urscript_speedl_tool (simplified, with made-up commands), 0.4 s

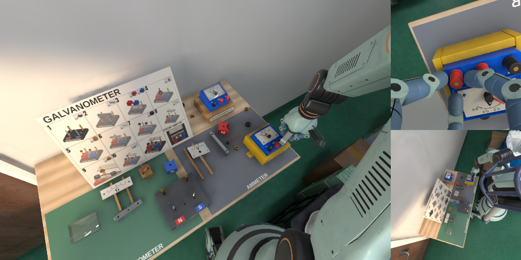R 332 579 330, 0 100 0, -97 0 26, 22, tips 0 -19 147, 17 9 147, -16 9 147. Base. Camera 677, 0 85 53, 100 0 0

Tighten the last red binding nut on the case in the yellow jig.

speedl(in_tool([0.000, 0.000, 0.009, 0.00, 0.01, -2.23]), a=5)
rq_move(216)
set_thumb([0.000, 0.000, 0.000])
set_index([0.000, 0.000, 0.000])
set_middle([0.000, 0.000, 0.000])
set_base([0.000, 0.000, 0.000])
